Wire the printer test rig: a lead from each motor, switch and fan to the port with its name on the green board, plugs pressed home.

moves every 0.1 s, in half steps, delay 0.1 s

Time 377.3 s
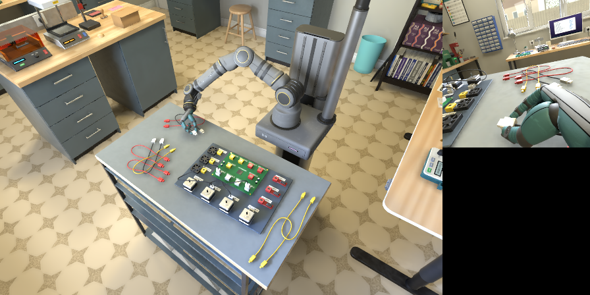C547 R457719479549553431419500442005t513527604i513553605m505537557e520657532

R509470485t500507498i501492498
Ri501493498
hold
R499500498
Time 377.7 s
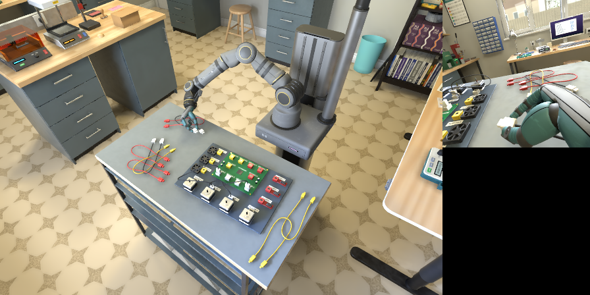C547 R458714476550552431419500442006t513526604i513552605m505537554e523652530

hold
R500500497500498500500
R502496493503496503500
R506492488509492508500
R511484478517484515500
R514480470525478521500e510466477
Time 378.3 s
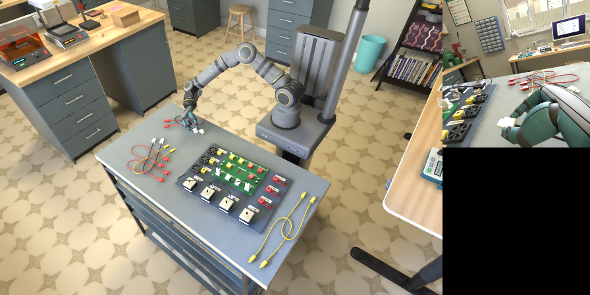C547 R459713476550554433420500440006t513526604i513552605m505537554e523651530

R516476466527476524500
R518476465529476526500
R519474464527474527500
R520474461527472530500
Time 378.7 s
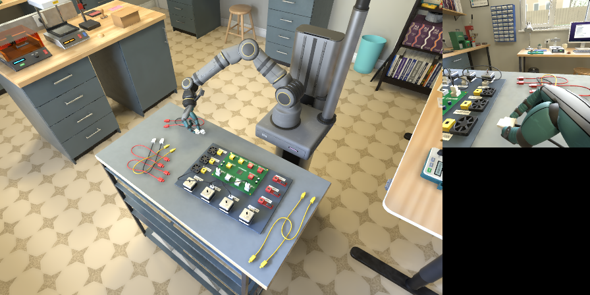C547 R461710471549570449429499430006t513526604i513552605m505537554e525644525

R521474462524472529500
R521474462524472529500
R521476462522474531500
R521476462521472532500
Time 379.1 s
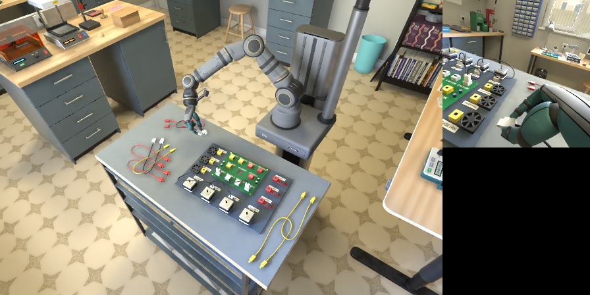C547 R465706465542585469442499419006t513526604i513552605m505537554e528637519

R523478461519472533500
R524478463516472533500
R525480461514472533500
R524482463514470533500
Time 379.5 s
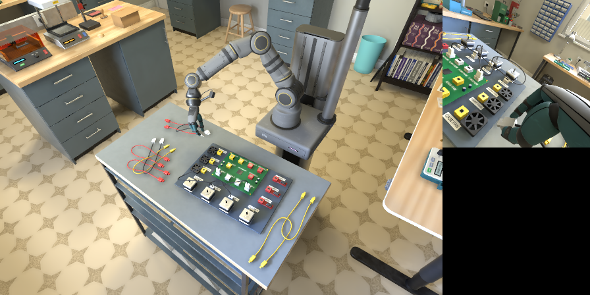C547 R468703459527595486457499410006t513526604i513552605m505537554e534631513

R524482463512470534500
R525482461509470534500
R527482460506470533500
R527484460506468533500
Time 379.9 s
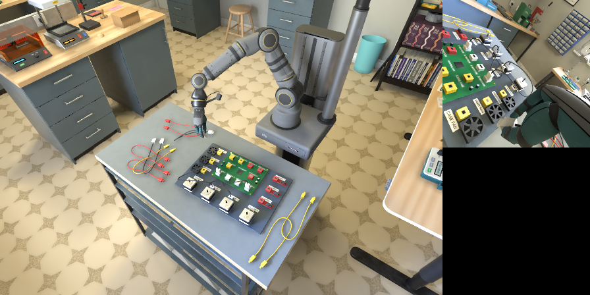C547 R472700453508600497474499403006t513526604i513552605m505537554e540626509

R526484459505466532500
R526482459502466532500
R527482457501466530500
R530482458498466530500
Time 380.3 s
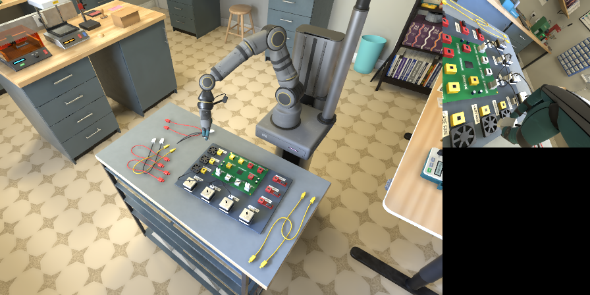C547 R477696445486599499497499400006t513526604i513552605m505537554e547622505

R529482456497464528500
R529482456496462527500
R530486455495460525500t501507499m500500501e508500504
R530492455494460521500
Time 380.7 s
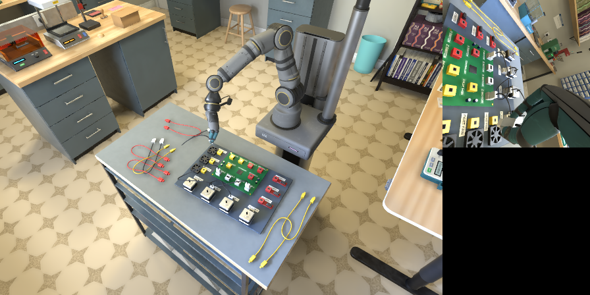C547 R481693438471596494516498401006t513526604i513552605m505537554e551621503

R529496453492458519500
R529498453491458518500
R529500450490456516500
R531502452490456513500
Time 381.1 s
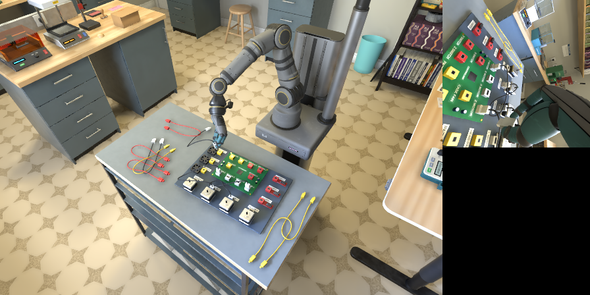C547 R487692428462590479544498410006t514526605i513552605m505537555e548623506

R531510449493456511500
R529520450492456509500
R528536449492456506500
R528552452492458506500
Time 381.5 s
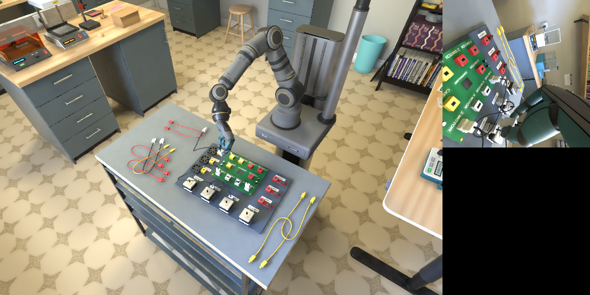C547 R492693420463586466564498423006t514526605i513552605m505537555e541626508

R523564461494466505500
R516570472495476504500t500508498
R509560485498486501500t500509497i501491497m500501499
R505544493t501511497i502490497
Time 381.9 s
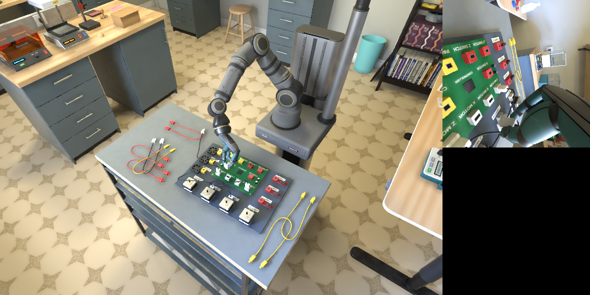C547 R497705412469584454580497441006t514526605i513552605m505537555e526635507

R502524499t501512496i502489496m500501498
Rt500507498i501493498
hold
Rm500500501
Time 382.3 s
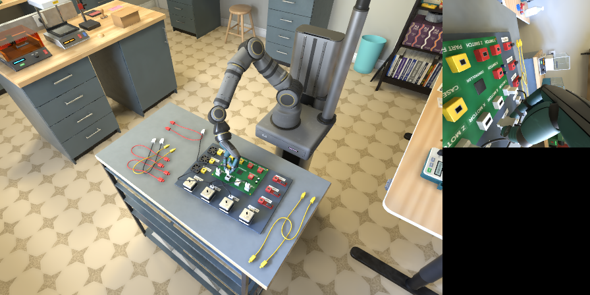C547 R497710411470584454581497442006t514526605i513552605m505538553e525637507

hold
hold
R498504501
R498508501499502498500
R498514501
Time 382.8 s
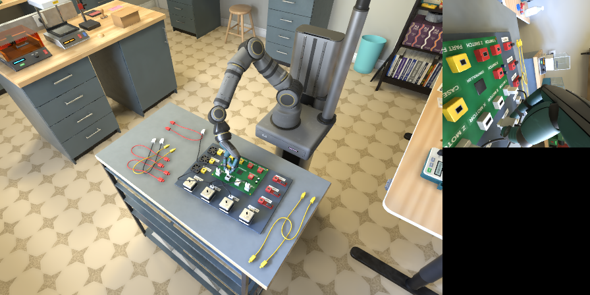C547 R497710411470584454581497442006t514526605i513552605m505538554e525637507

R498518501499502496500
R498518501500502497500
R498516501
R500512500
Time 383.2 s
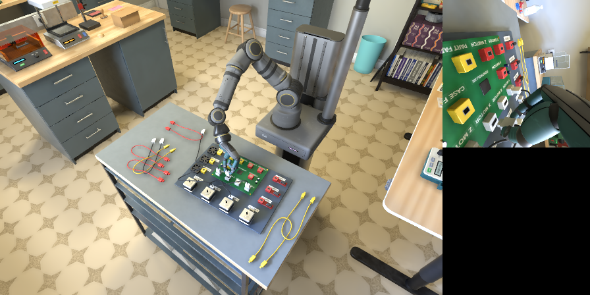C547 R497713412471584454580496441006t514526605i513552605m505538554e523638507

R500510500
hold
R497504500
hold
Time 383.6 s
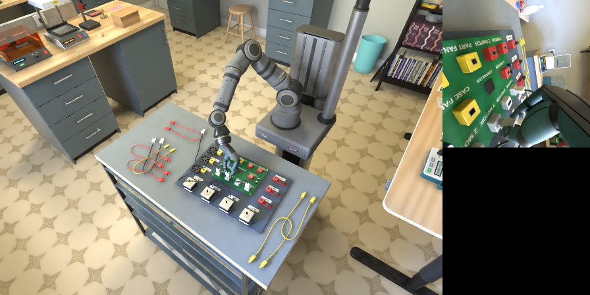C547 R497714412471584454580496440006t513526605i513552605m505538554e522639507

hold
Rt500508498i501492498
Rt500510497i501490497
Rt501511497i502489497m500500499
